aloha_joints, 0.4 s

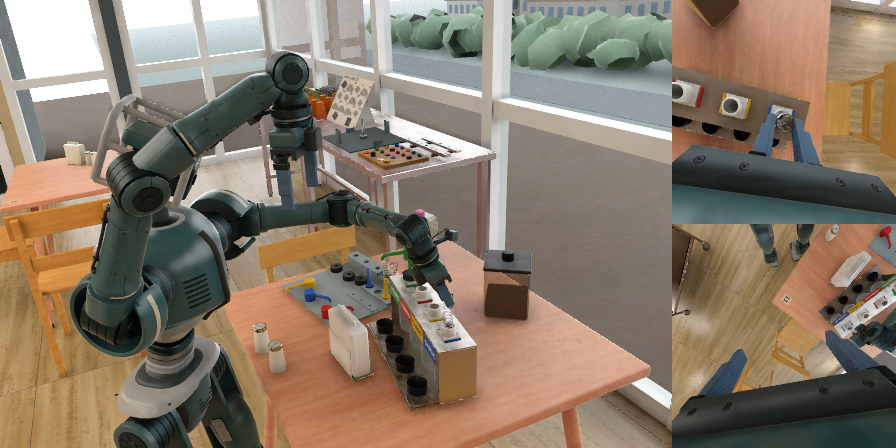R joints 155 7 -126 52 -27 115 -142, 406 -94 1466, 0 0 -100, 0 100 0, 110. L joints 86 33 -80 79 63 -91 -105, 614 227 1083, 33 20 -92, 52 -85 0, 23. Torso joints 480. Base. Camera 788 -996 1804, -31 87 -38, 95 30 -8
[1.503, 0.578, -1.400, 1.371, 1.103, -1.586, -1.837, 0.21, 2.699, 0.121, -2.192, 0.907, -0.473, 2.011, -2.472, 1.00, 0.480, 0.000, 0.000, 0.000]

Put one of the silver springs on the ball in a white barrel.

[1.438, 0.579, -1.419, 1.372, 1.061, -1.526, -1.816, 0.19, 2.699, 0.121, -2.192, 0.907, -0.473, 2.011, -2.472, 1.00, 0.480, 0.000, 0.000, 0.000]
